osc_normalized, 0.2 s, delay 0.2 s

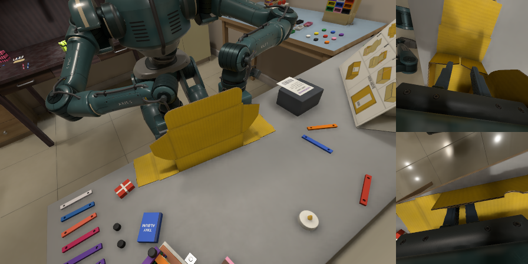R 436 -66 732, -4 -2 -100, -2 100 -2, 13. L 477 117 774, 3 -1 -100, 100 4 3, 38. Base. Camera 872 -94 1198, -68 15 -72, 35 93 -14

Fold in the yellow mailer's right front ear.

[0.105, -0.037, 0.147, -0.005, -0.046, 0.001, 0.99, -0.008, 0.002, 0.000, 0.000, 0.000, 0.000, 0.28, 0.000, 0.000, 0.000]
